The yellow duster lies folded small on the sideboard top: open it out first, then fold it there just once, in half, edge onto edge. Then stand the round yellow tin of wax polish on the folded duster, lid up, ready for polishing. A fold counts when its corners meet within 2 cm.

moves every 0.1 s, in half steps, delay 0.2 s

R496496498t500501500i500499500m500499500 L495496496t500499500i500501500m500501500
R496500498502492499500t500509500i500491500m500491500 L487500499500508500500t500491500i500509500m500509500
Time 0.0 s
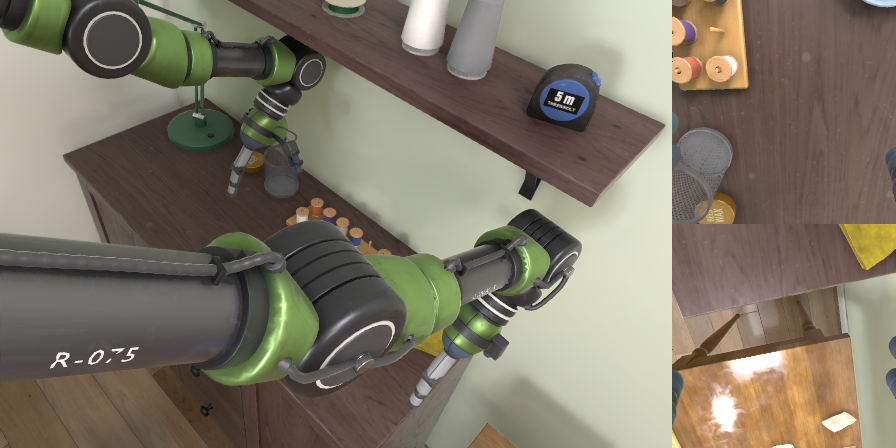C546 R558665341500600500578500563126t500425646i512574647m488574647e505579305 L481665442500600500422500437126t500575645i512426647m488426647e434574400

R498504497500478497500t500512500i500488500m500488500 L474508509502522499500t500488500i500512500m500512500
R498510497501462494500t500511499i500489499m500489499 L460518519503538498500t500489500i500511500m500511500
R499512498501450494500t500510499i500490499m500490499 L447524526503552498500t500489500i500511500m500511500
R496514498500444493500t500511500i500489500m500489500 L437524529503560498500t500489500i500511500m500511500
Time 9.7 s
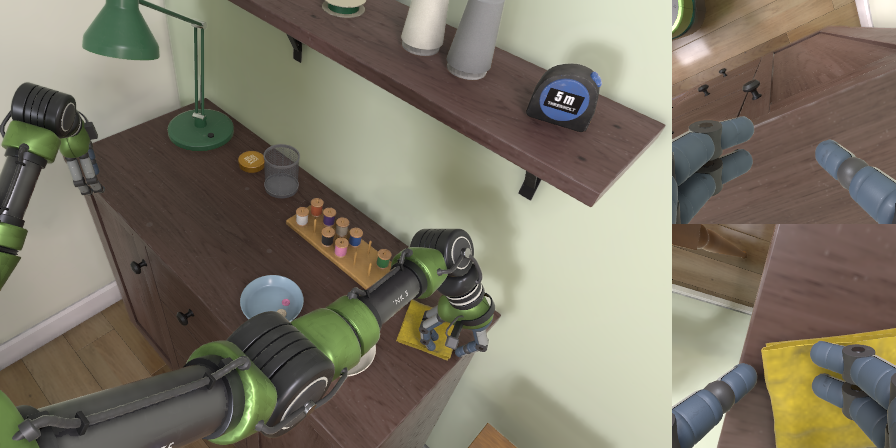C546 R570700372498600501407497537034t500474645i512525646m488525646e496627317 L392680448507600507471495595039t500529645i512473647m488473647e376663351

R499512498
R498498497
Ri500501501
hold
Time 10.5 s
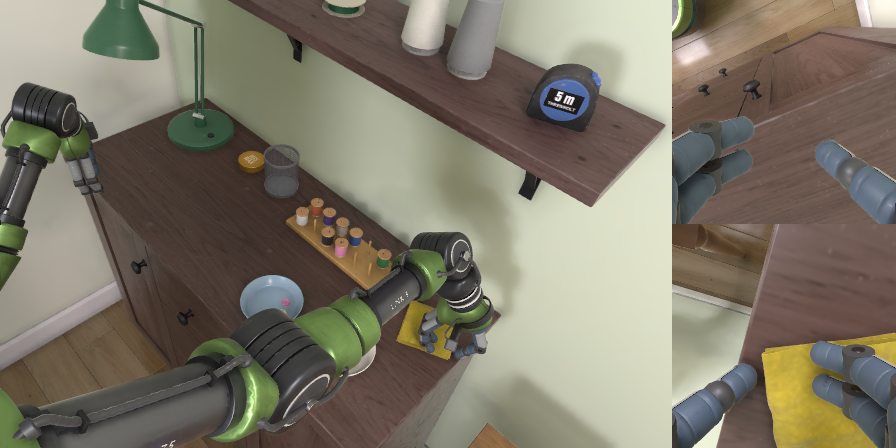C546 R570701373497600501407497537034t500474645i512525646m488525646e496627317 L392680448507600507471495595039t500529645i512473647m488473647e376663351

R491500501i500495500m500496500
R487500502t500505500m500496500
R488498501t500505500i500496500m500496500
R490498500i500496500m500496500
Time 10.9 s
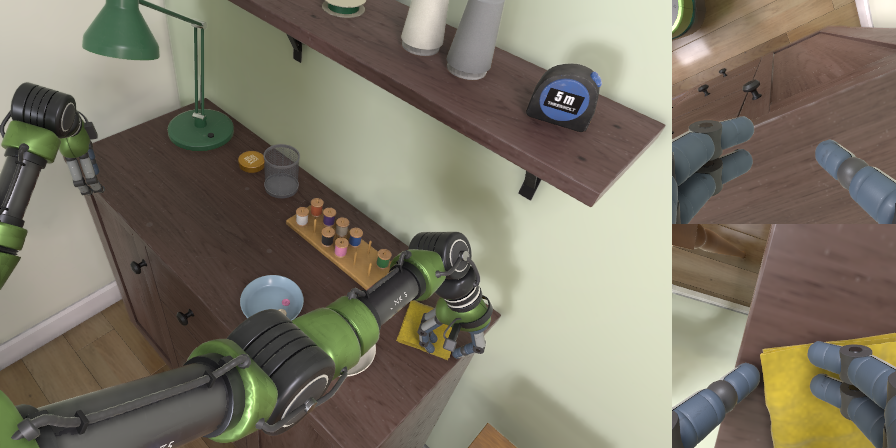C546 R569701373497600501407497537031t500476645i512523646m488524646e496627317 L392680448507600507471495595039t500529645i512473647m488473647e376663351

R491498501t500505500i500496500m500496500
R491500501t500505500m500496500
R491500501i500497500m500496500
R490500500t500505500i500497501m500496500
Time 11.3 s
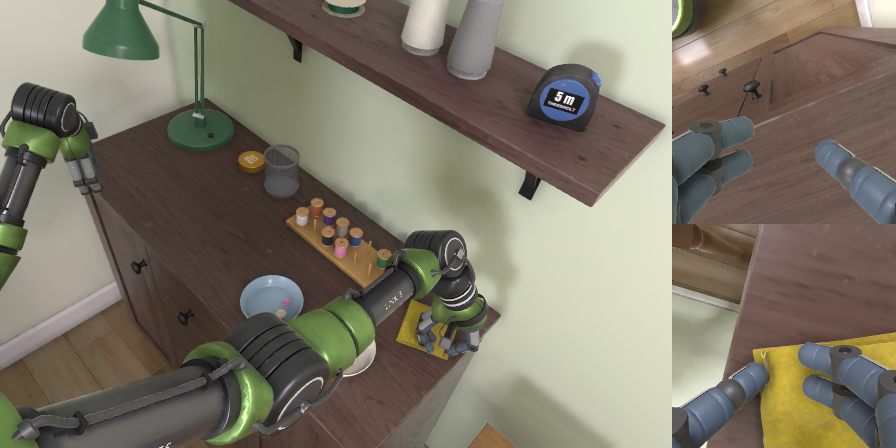C546 R568701373498600501407497537019t500482645i512517646m488518646e495628317 L392680448507600507471495595039t500529645i512473647m488473647e376663351

R490498500t500505500i500497501m500496500
R490498500t500505500i500497500m500496500
Rt500505500i500496500m500496500
Rt500505500i500496500m500496500
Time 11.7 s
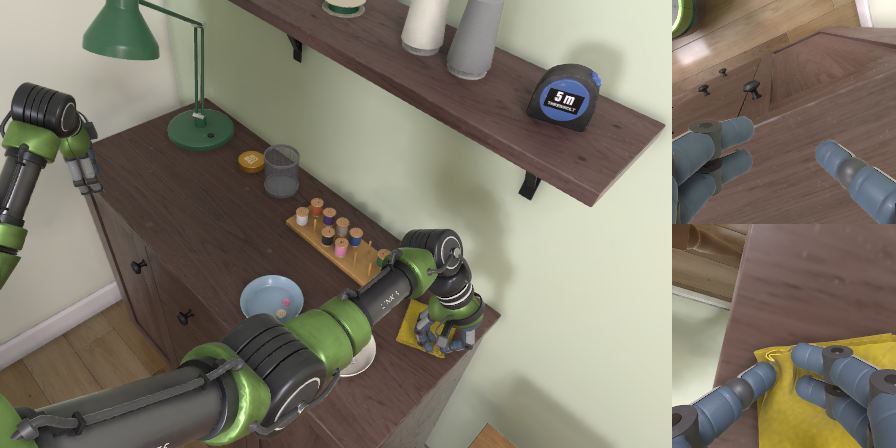C546 R566701374498600501407498537009t500487646i512513646m488514646e494629317 L392680448507600507471495595039t500529645i512473647m488473647e376663351

R499500498t500506499i500496500m500496500
Rt500506499i500495500m500495500
Rt500502499i500495500m500495500
Ri500494499m500493499
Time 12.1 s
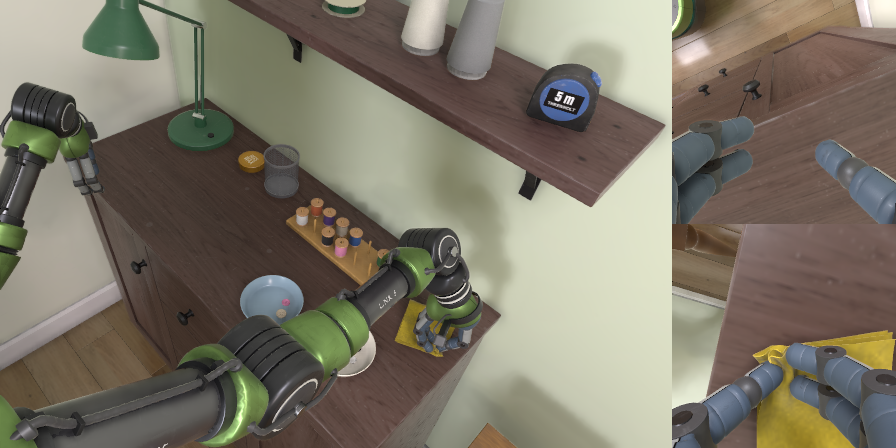C546 R566701374498600501407498537002t500491646i512510647m488511647e493629317 L392680448507600507471495595039t500529645i512473647m488473647e376663351

R499500498i500493499m500493499
R500490497m500493499
R499480496i500494499
R499470496t500503499i500497499m500497499
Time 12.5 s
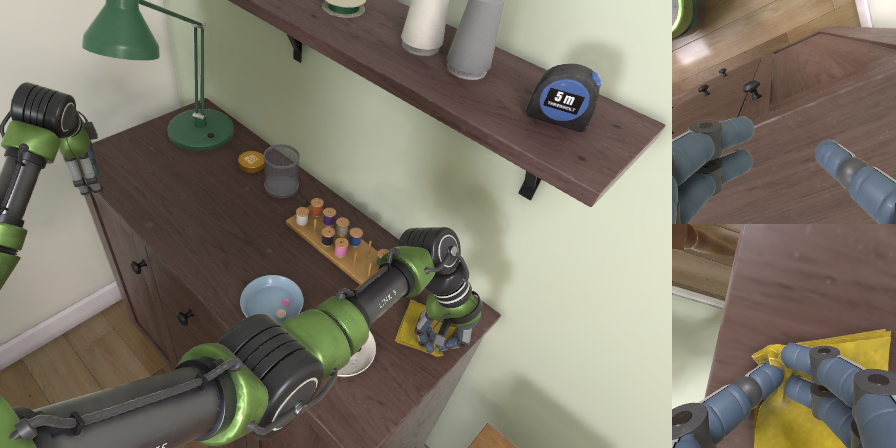C546 R565701374498600501407497537000t500491646i512507647m488506647e493629317 L392680448507600507471495595039t500529645i512473647m488473647e376663351

R498464497t500507497i500495497m500495497
R499472498t500510495i500493496m500493496
Rt500511495i500492496
Rt500510496
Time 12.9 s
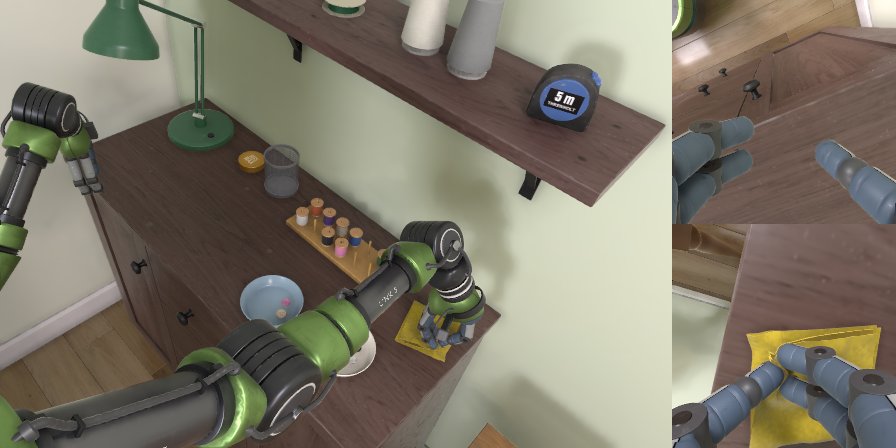C546 R565696374498600501407497537000t500491646i512505647m488504647e493631316 L392680448507600507471495596039t500529645i512473647m488473647e376663351

hold
hold
R496470495502496496500
R494438495507490493500
R487404492509484489500
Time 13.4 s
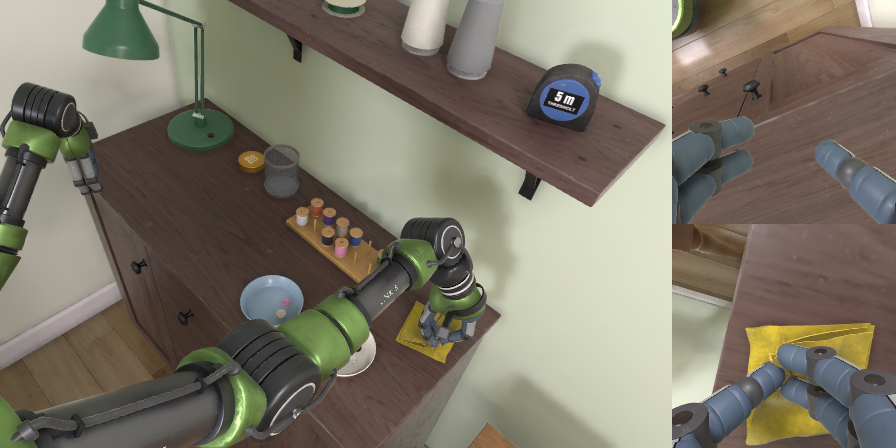C546 R566695374498600501407497537000t500492645i512505647m488504647e493631316 L392680448507600507471495595039t500529645i512473647m488473647e376663351

R480384490511480487500
R472374488508478487500
R466370487508476487500
R457372489505474489500
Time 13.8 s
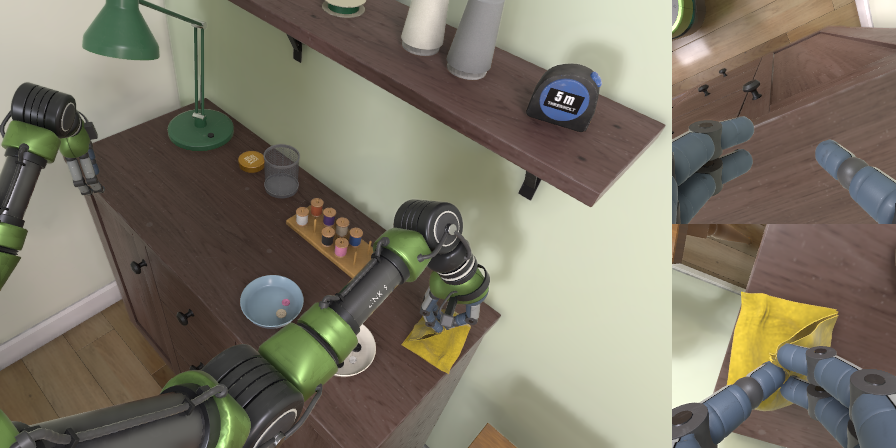C546 R564679373504600506404502528000t500492645i512505647m488504647e488637312 L392680448507600507471495595039t500529645i512473647m488473647e376663351

R447376489503474490500
R434382494503474493500
R424388498504476492500
R416394504505480494500
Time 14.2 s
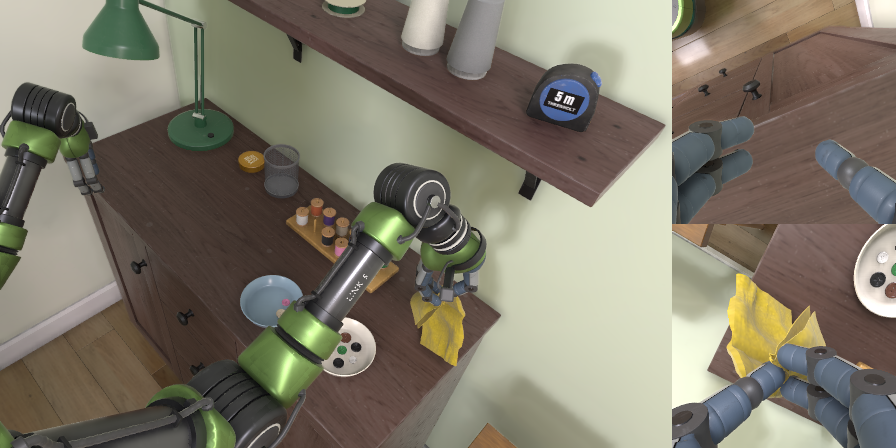C546 R558660372509599510402508516000t500492645i512505647m488504647e484641309 L392680448507600507471495595039t500529645i512473647m488473647e376663351

R411400510507484493500
R404408518509488491500
R399416524510492490500
R392426529511492492500
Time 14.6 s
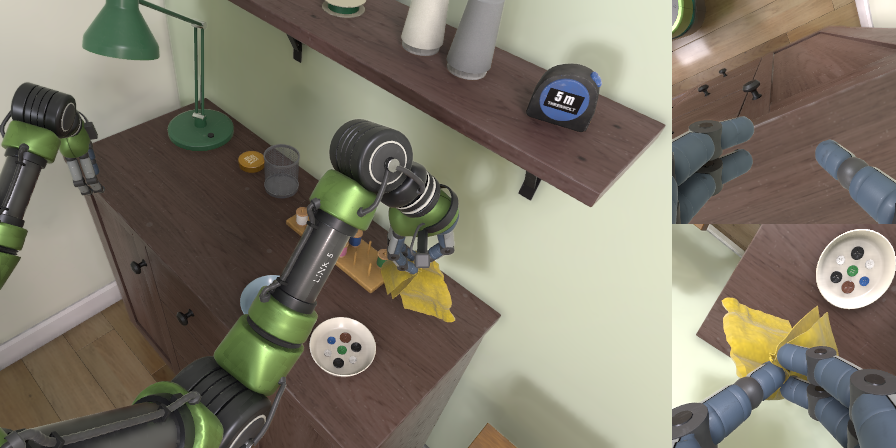C546 R544642373513598514401512503000t500492645i512505647m488504647e479643311 L392680448507600507471495595039t500529645i512473647m488473647e376663351

R387438532510492493500
R381454534508490494500
R378470539505490494500
R375488542502488496500
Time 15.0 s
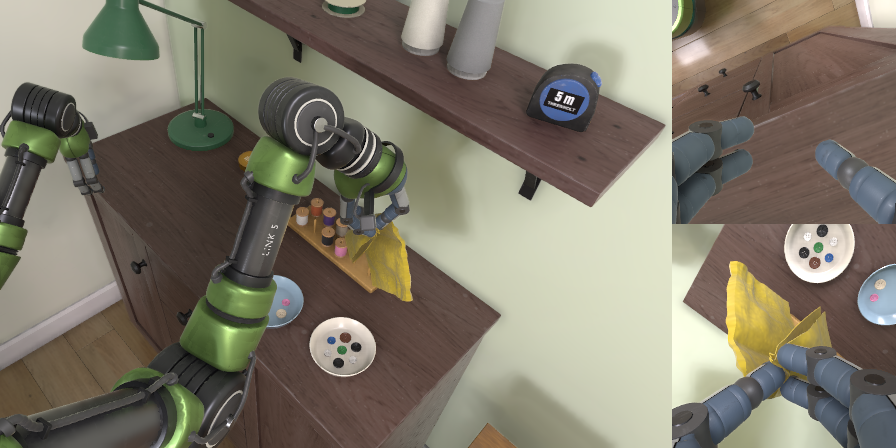C546 R526628378517596521402518499000t500492645i512505647m488504647e472642316 L392680448507600507471495595039t500529645i512473647m488473647e376663351

R375500546500488497500
R375514546499488498500
R378522546499490498500
R378530544497490500500
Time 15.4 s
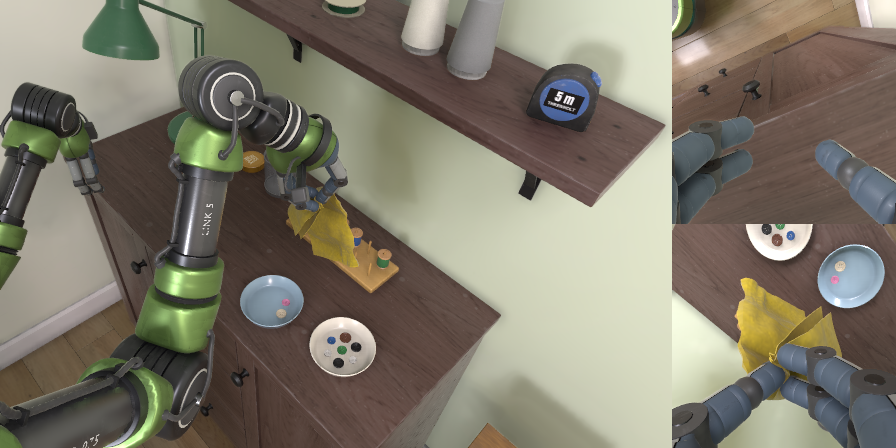C546 R502625387519595524403522492000t500492645i512505647m488504647e462643319 L392680448507600507471495595039t500529645i512473647m488473647e376663351

R380534542496490501500
R381540540494490505500
R382546538494492509500
R385554536494494512500
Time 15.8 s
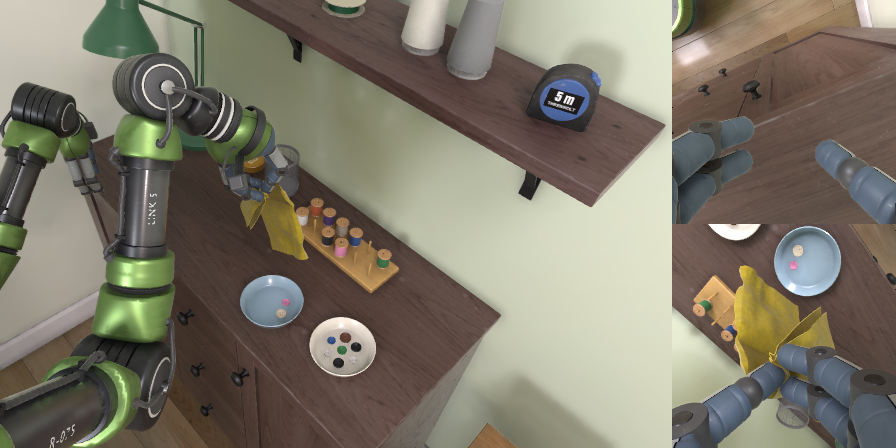C546 R482631395518596523403522486000t500492645i512505647m488504647e451644320 L392680448507600507471495595039t500529645i512473647m488473647e376663351

R389560534491496514500
R393568533487500517500
R401572530486502518500
R413570523486504515500
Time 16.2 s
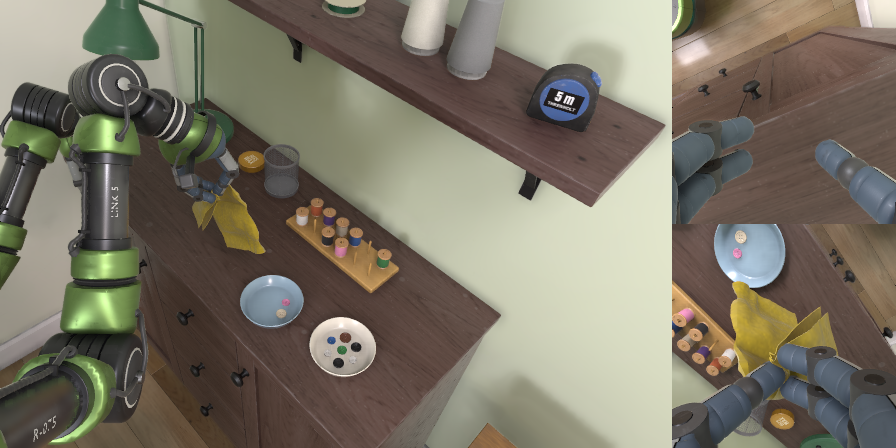C546 R462640402511598519403515482000t500492645i512505647m488504647e443643321 L392680448507600507471495595039t500529645i512473647m488473647e376663351

R427564516488504514500
R445550510488502511500
R461538504491502509500
R477522499495502506500
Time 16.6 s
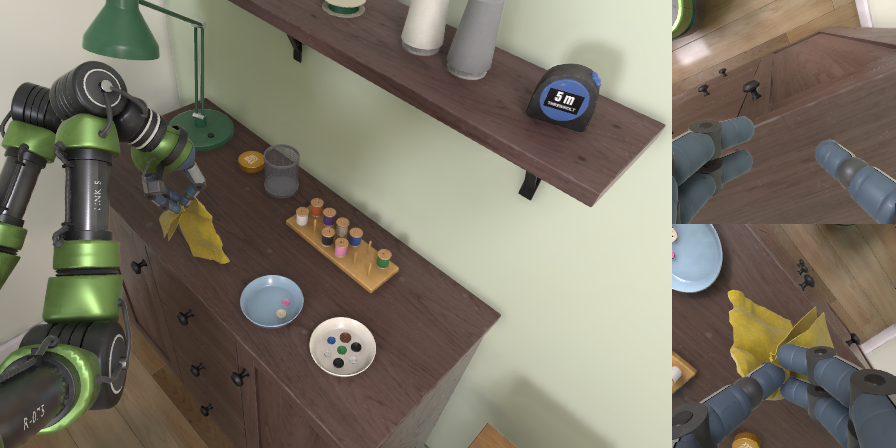C546 R448651406504599511402506483000t500492645i512505647m488504647e438641323 L392680448507600507471495595039t500529645i512473647m488473647e376663351

hold
hold
hold
hold
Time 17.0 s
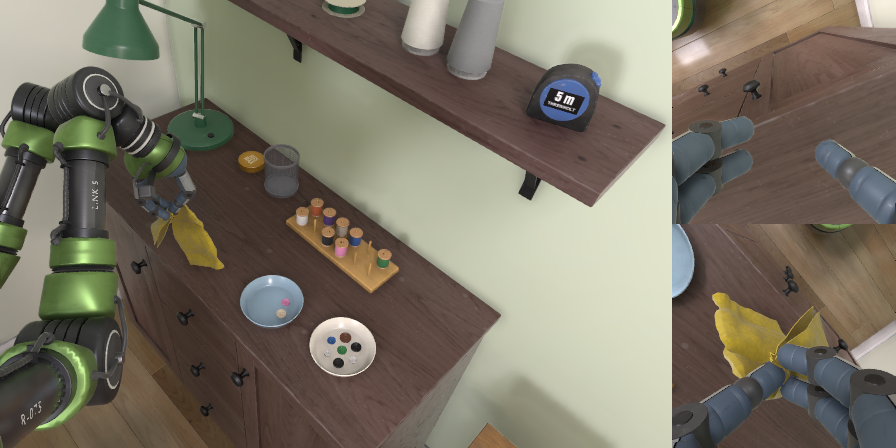C546 R443656407500600507401501484000t500492645i512505647m488504647e436641324 L392680448507600507471495595039t500529645i512473647m488473647e376663351

hold
hold
hold
hold
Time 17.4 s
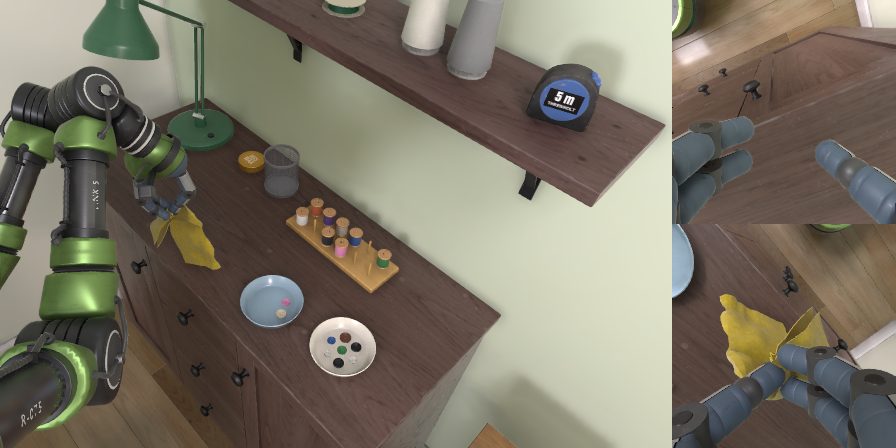C546 R443656407500600507401501484000t500492645i512505647m488504647e436641324 L392680448507600507471495595039t500529645i512473647m488473647e376663351

hold
hold
hold
hold
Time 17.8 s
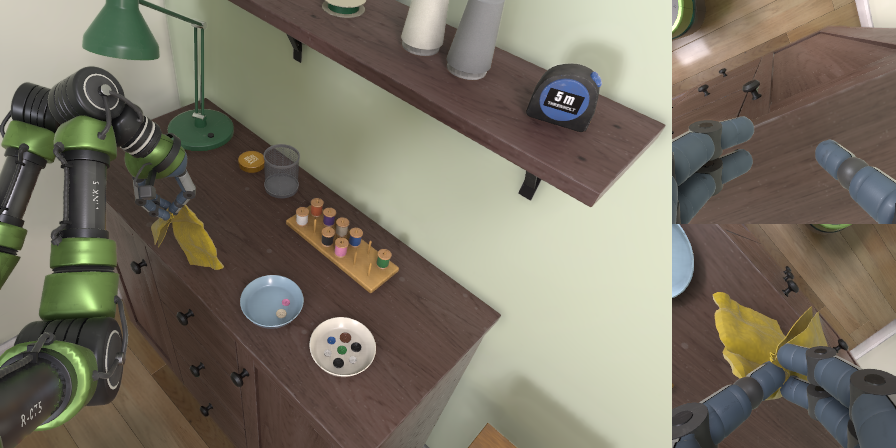C546 R443656407500600507401501484000t500492645i512505647m488504647e436641324 L392680448507600507471495595039t500529645i512473647m488473647e376663351

hold
hold
hold
hold
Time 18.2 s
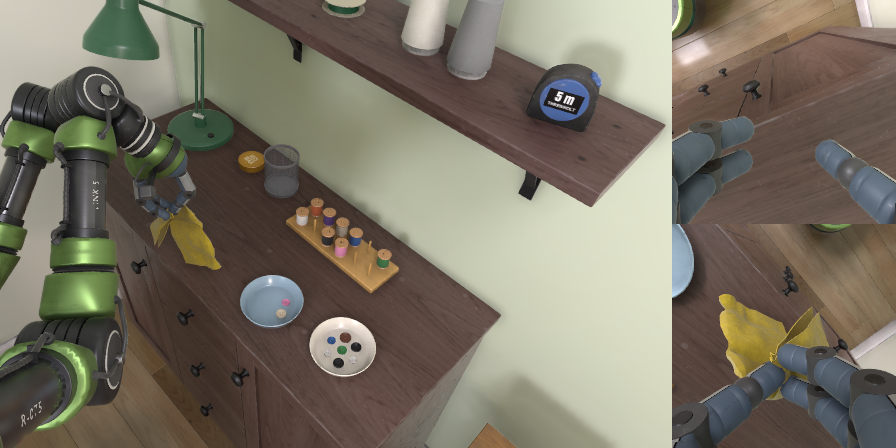C546 R443656407500600507401501484000t500492645i512505647m488504647e436641324 L392680448507600507471495595039t500529645i512473647m488473647e376663351

hold
hold
hold
hold
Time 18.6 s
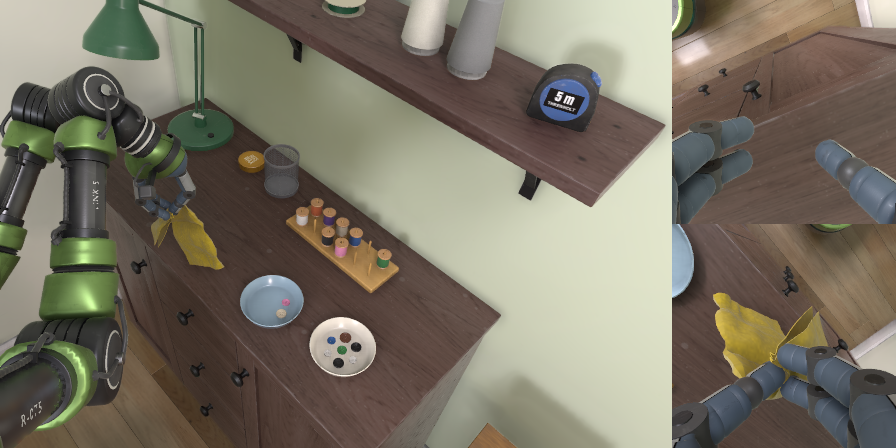C546 R443656407500600507401501484000t500492645i512505647m488504647e436641324 L392680448507600507471495595039t500529645i512473647m488473647e376663351

hold
hold
hold
hold
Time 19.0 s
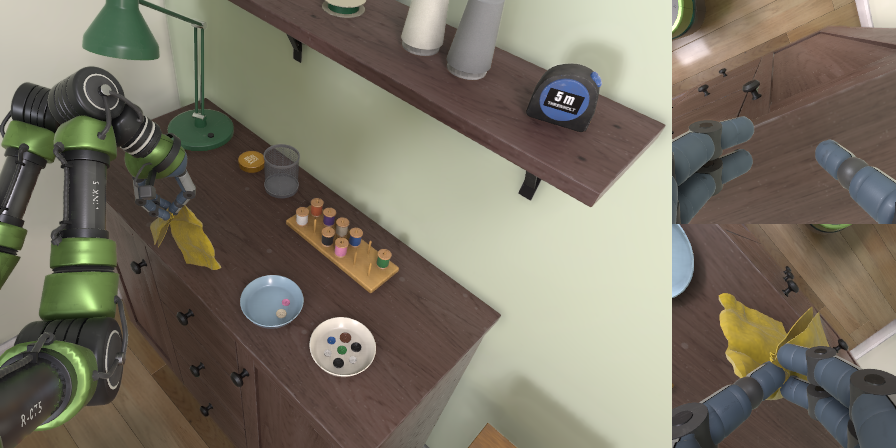C546 R443656407500600507401501484000t500492645i512505647m488504647e436641324 L392680448507600507471495595039t500529645i512473647m488473647e376663351

hold
hold
hold
hold
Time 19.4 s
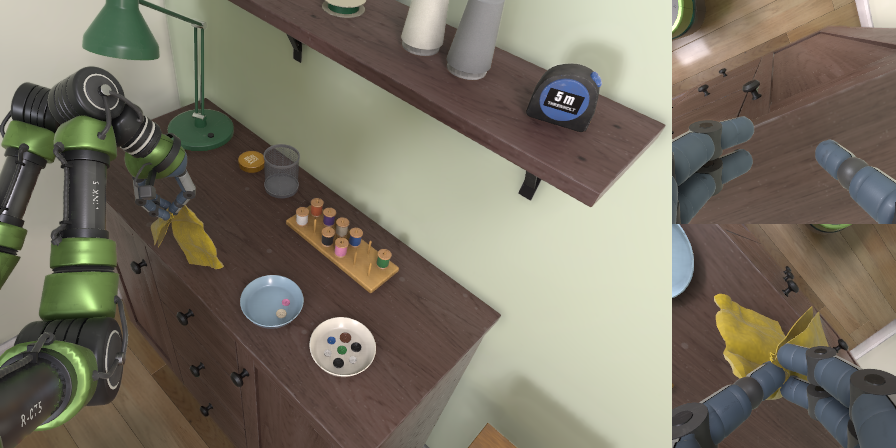C546 R443656407500600507401501484000t500492645i512505647m488504647e436641324 L392680448507600507471495595039t500529645i512473647m488473647e376663351

hold
hold
hold
hold
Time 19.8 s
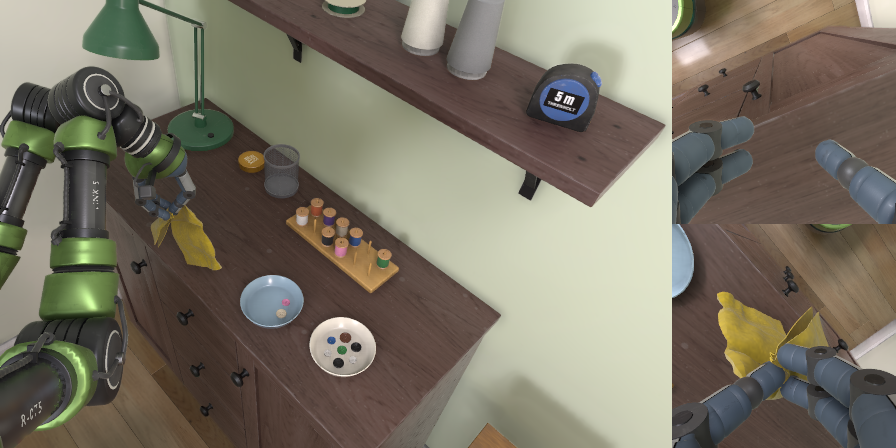C546 R443656407500600507401501484000t500492645i512505647m488504647e436641324 L392680448507600507471495595039t500529645i512473647m488473647e376663351

hold
hold
hold
hold
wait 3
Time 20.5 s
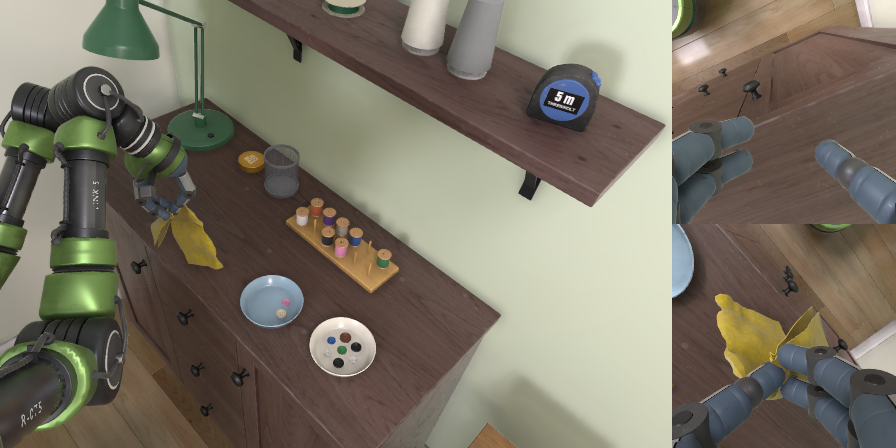C546 R443656407500600507401501484000t500492645i512505647m488504647e436641324 L392680448507600507471495595039t500529645i512473647m488473647e376663351

R500524500494500499500
R500550503489500498500
R503570510487498499500
R510574517
R527568530496496501500
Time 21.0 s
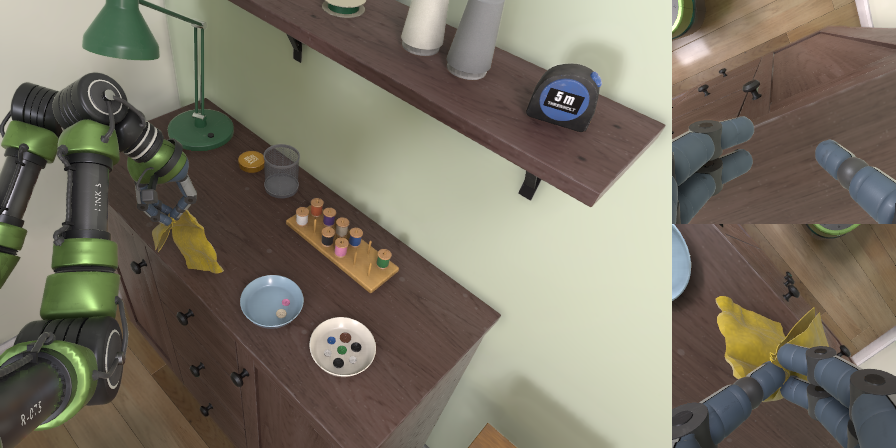C546 R443662407500600503401501484000t500492645i512505647m488504647e436641324 L392680448507600507471495595039t500529645i512473647m488473647e376663351

R543562538
R554558545500502500500
R557558545503514500500
R557554545503530500500
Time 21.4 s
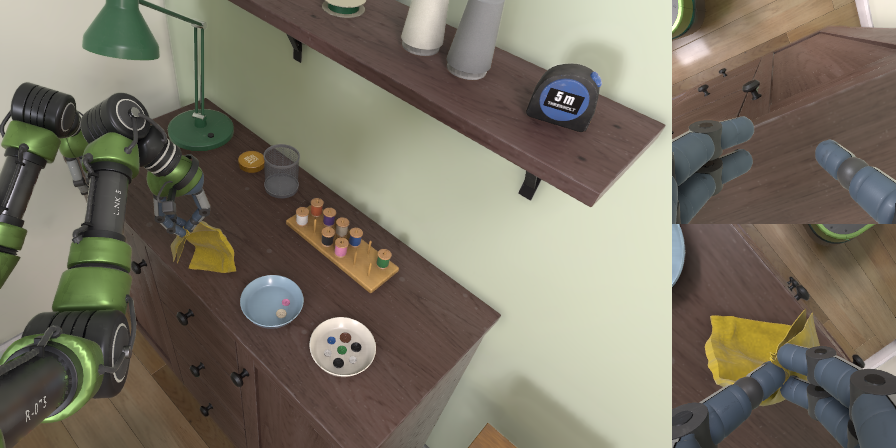C546 R448673413500600499402500482000t500492645i512505647m488504647e438639326 L392680448507600507471495595039t500529645i512473647m488473647e376663351

R555548542504546499500
R546540536506560501500
R536532529507566500500
R529524523510570500500
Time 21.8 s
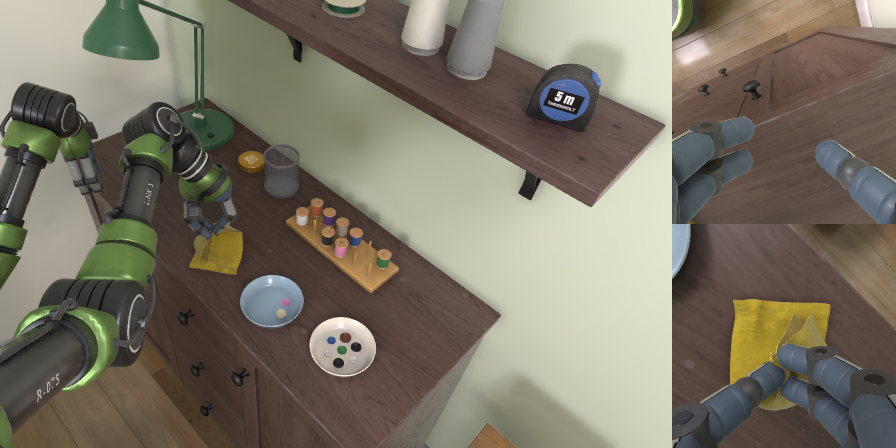C546 R457683421500600500400500501000t500492645i512505647m488504647e442633333 L392680448507600507471495595039t500529645i512473647m488473647e376663351

R524520520513570501500
R522516516514570502500
R519514513518568504500
R518512512522568506500
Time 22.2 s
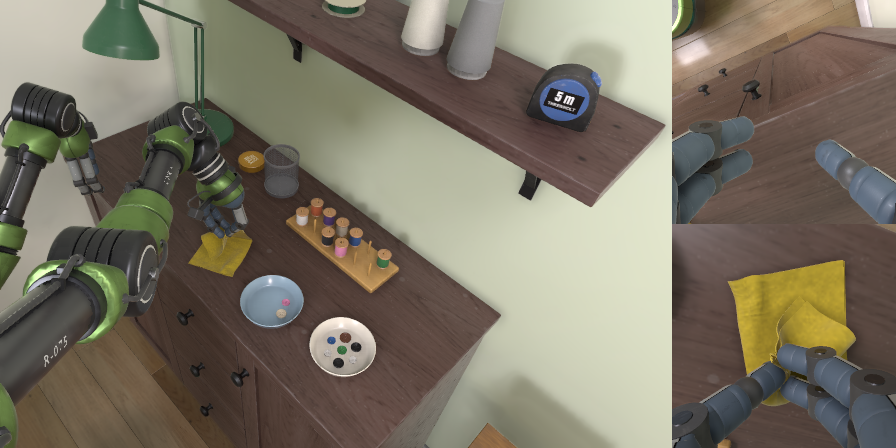C546 R462688425500600505407498536000t500492645i512505647m488504647e445621342 L392680448507600507471495595039t500529645i512473647m488473647e376663351

R514512509523566508500
R513510508524566510500
R513508508525566511500
R512510506527566513500
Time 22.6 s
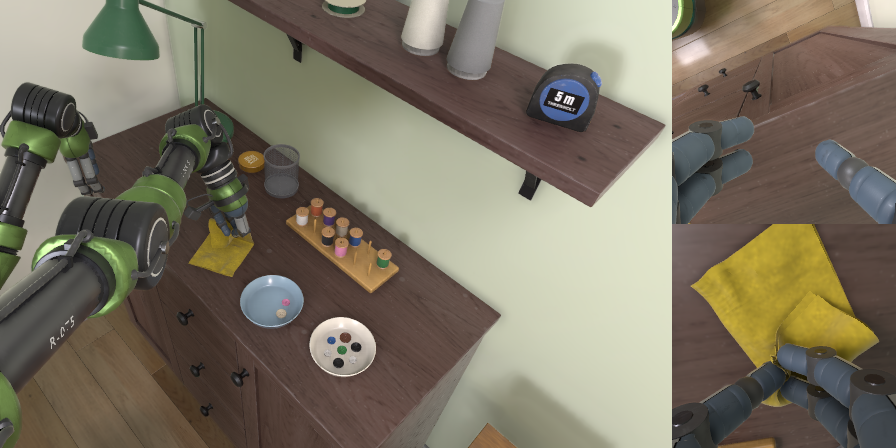C546 R465691428501598518432488572000t500492645i512505647m488504647e448613347 L392680448507600507471495595039t500529645i512473647m488473647e376663351

R513510508525566514500
R514510509522564516500
R515508511518564519500
R515508511518564521500
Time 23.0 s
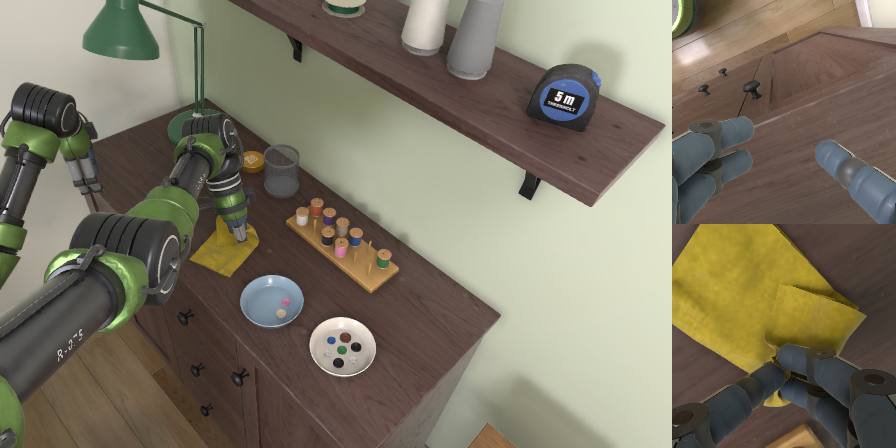C546 R467692430504595530461474588000t500492645i512505647m488504647e452617344 L392680448507600507471495595039t500529645i512473647m488473647e376663351

R515508511516566523500
R513508511516564525500
R514506512516562525500
R511506509516556525500
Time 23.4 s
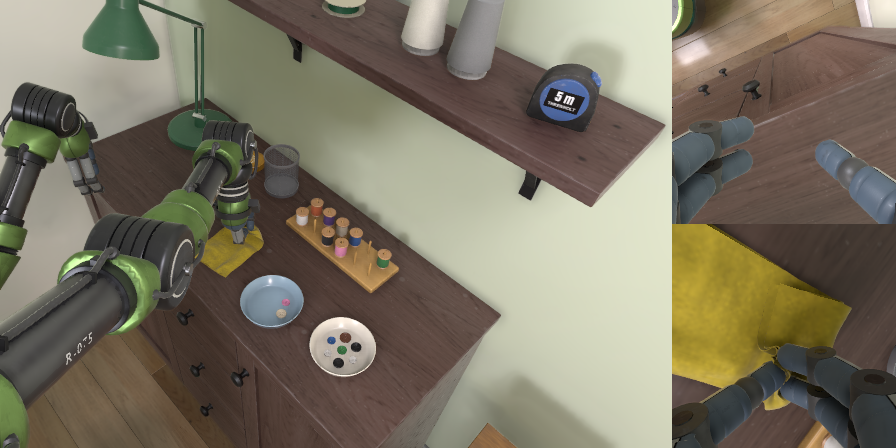C546 R470695433506592539506461592000t500492645i512505647m488504647e456617344 L392680448507600507471495595039t500529645i512473647m488473647e376663351

R510504507514550522500
R509502506511542519500
R506502505509532516500
R504500502505520511500
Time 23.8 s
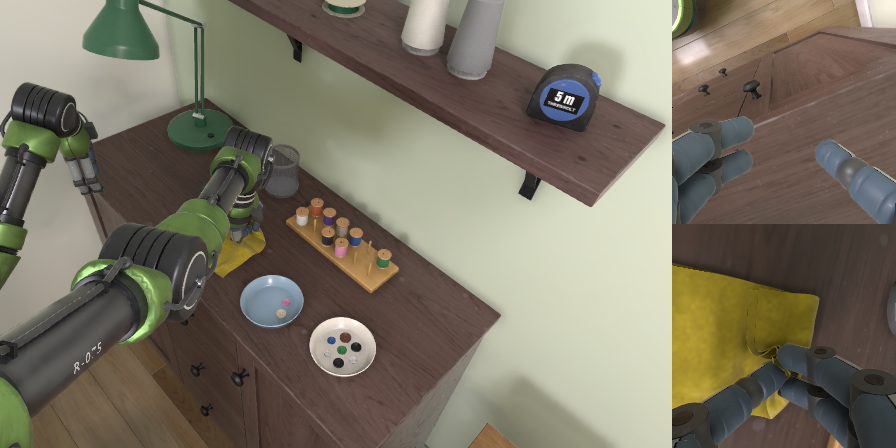C546 R472696436508589545541456580000t500492645i512505647m488504647e459619342 L392680448507600507471495595039t500529645i512473647m488473647e376663351

hold
hold
hold
hold
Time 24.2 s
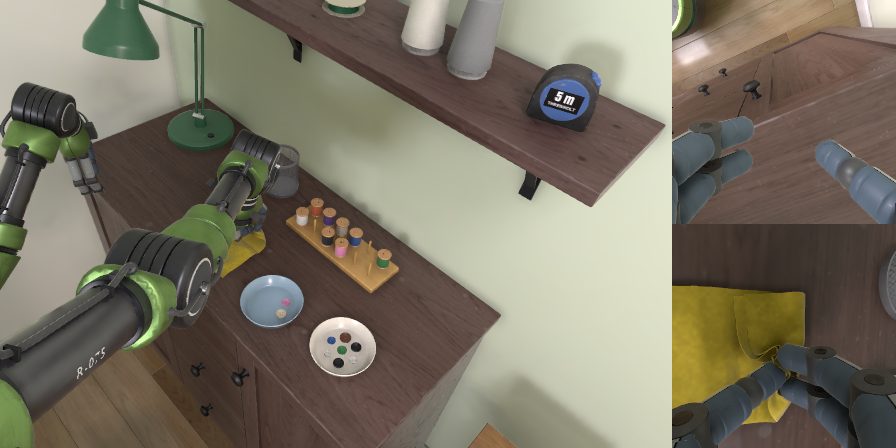C546 R473696437508588546552457574000t500492645i512505647m488504647e461620341 L392680448507600507471495595039t500529645i512473647m488473647e376663351

hold
hold
R499496496
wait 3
R512486499500516507500
R525472504499530513500
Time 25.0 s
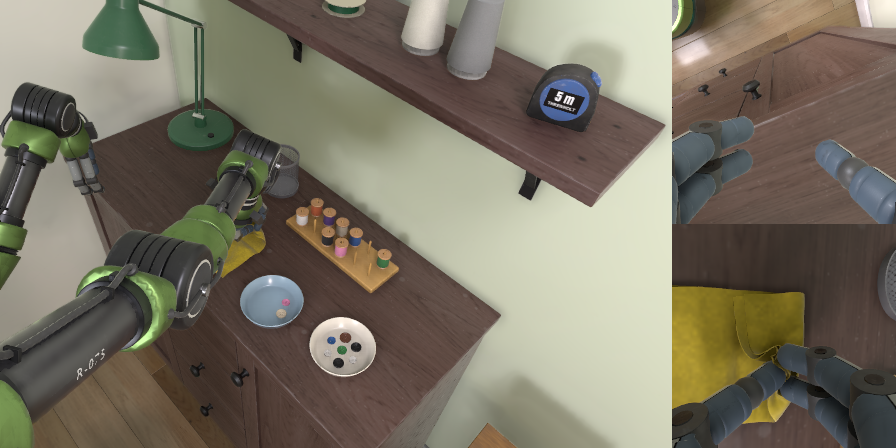C546 R473696437508588546552457574000t500492645i512505647m488504647e461621341 L392680448507600507471495595039t500529645i512473647m488473647e376663351

R537460507498542518500
R537460507497542520500
R527472503499530516500
hold
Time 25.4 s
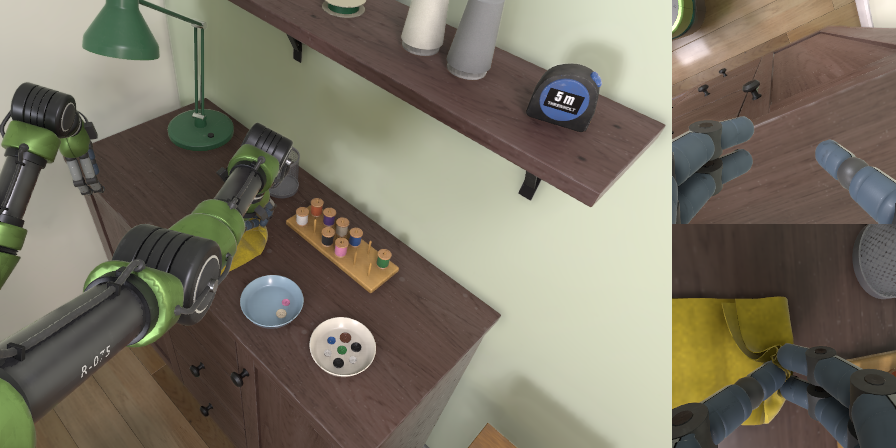C546 R477692438509589544567462564000t500492645i512505647m488504647e463619341 L392680448507600507471495595039t500529645i512473647m488473647e376663351

hold
hold
R498500494500510510500
R497502492499520523500
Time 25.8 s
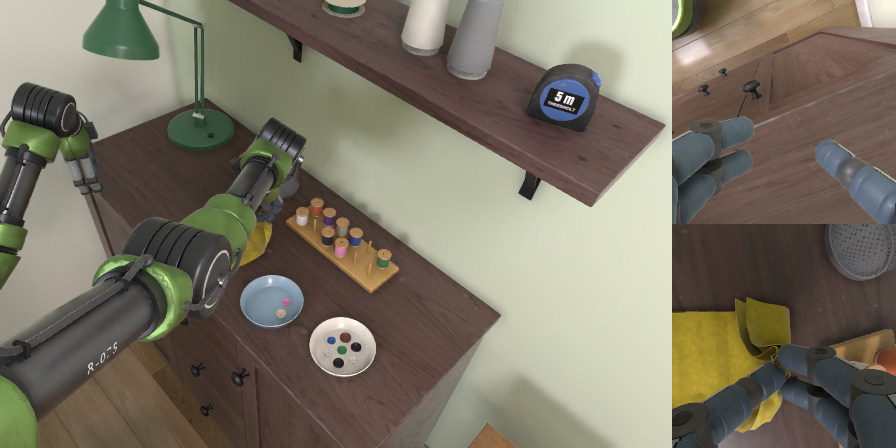C546 R480689438508590543575466557000t500492645i512505647m488504647e466617342 L392680448507600507471495595039t500529645i512473647m488473647e376663351

R496504491500530534500
R496504491499534540500
R496506488499538543500
R496506488500538544500
